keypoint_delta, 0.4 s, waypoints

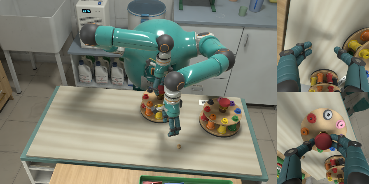R 106 783 924, -1 100 0, 56 0 83, 38, tips 0 -28 145, 12 27 146, -12 28 146. L 132 830 746, 0 100 0, -30 0 96, 60, tips 0 39 145, 12 -38 146, -12 -38 146. Base. Camera 920, 1 65 76, 100 -1 0

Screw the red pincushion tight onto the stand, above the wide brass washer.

R501499501488500541511500457t500502500i500499500m500499500 L501501500498499504500499496t500500500i500500500m500500500 B500500500
